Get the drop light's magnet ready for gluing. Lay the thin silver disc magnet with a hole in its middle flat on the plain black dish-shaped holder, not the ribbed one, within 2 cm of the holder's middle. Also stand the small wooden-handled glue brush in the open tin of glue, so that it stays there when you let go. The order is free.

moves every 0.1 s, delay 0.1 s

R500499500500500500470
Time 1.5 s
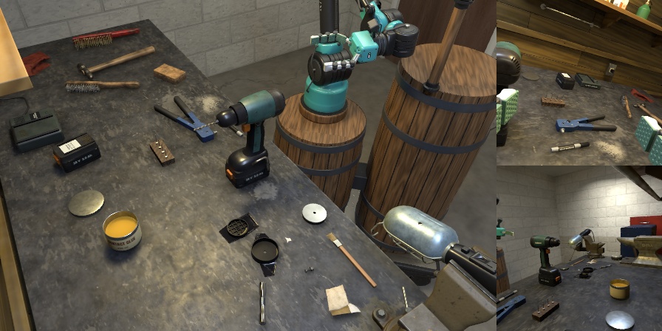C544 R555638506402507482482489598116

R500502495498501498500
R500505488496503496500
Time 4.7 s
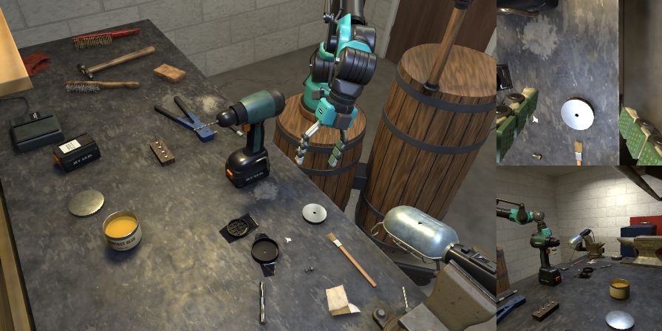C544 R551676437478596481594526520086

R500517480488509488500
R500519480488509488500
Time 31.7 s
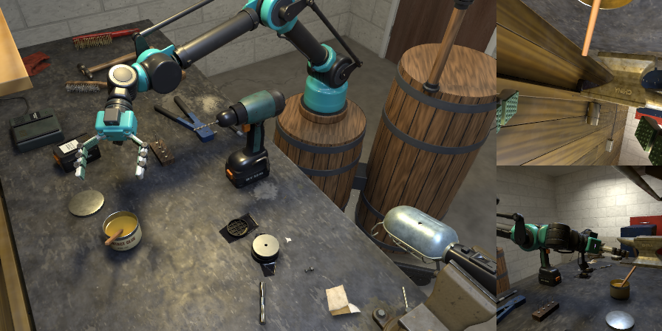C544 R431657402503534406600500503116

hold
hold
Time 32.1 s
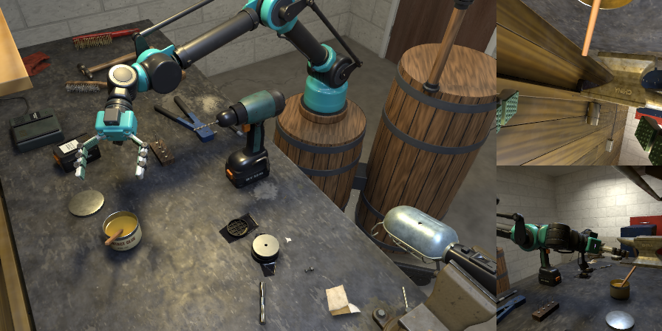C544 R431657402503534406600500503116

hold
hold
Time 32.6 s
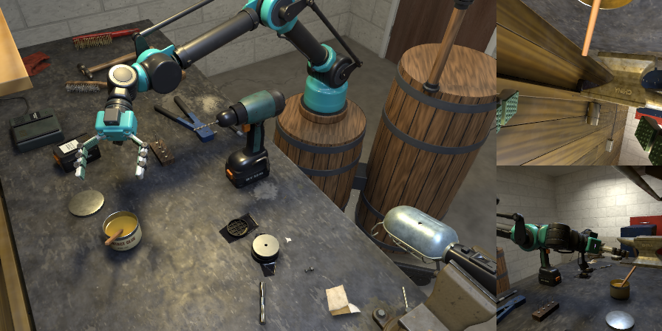C544 R431657402503534406600500503116

done
